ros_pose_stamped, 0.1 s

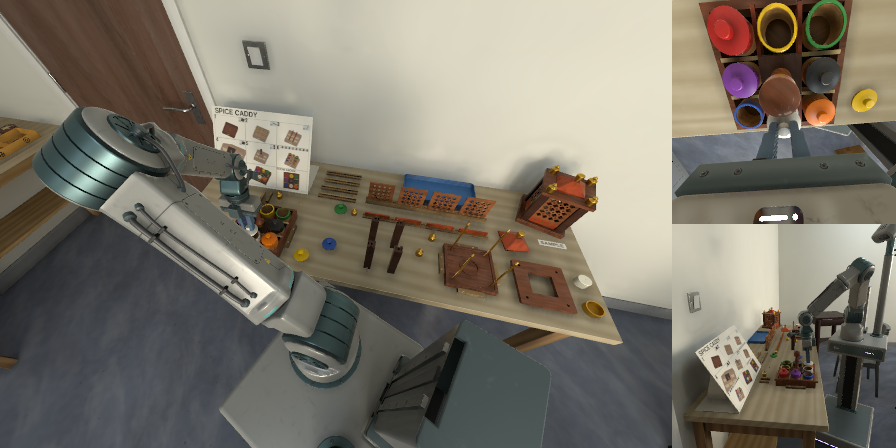R 483 -142 110, -4 10 -99, -92 -38 0, 16. Base. Head -55 52. Camera -33 89 743, 36 -50 -79, -82 -58 0
pose: {position: {x: 0.4826, y: -0.1424, z: 0.1101}, orientation: {x: -0.830, y: 0.555, z: 0.043, w: 0.029}}
gripper: {position: 0.0164}
base: {forward: 0.0000, left: 0.0000, turn_left: 0.000}
head: {pan: -0.953, tilt: 0.907}

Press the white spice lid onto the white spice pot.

pose: {position: {x: 0.4827, y: -0.1423, z: 0.1030}, orientation: {x: -0.830, y: 0.555, z: 0.043, w: 0.029}}
gripper: {position: 0.0003}
